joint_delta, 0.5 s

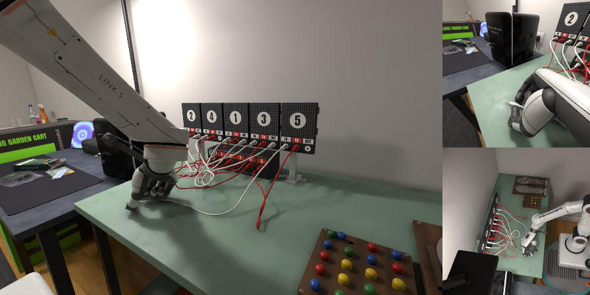R joints 6 0 138 -99 -60 118, 419 156 783, -31 43 -85, 81 59 0, 3, tips 24 49 155, 25 85 157, 9 62 105, -14 57 94, -31 55 85. Torso joints 328. Base. Camera 131 -386 1097, 77 58 -28, 59 -81 -6

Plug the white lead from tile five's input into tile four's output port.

R499512504511509477499t500500500i500500500m500501499r500500499l501500499 B500500500
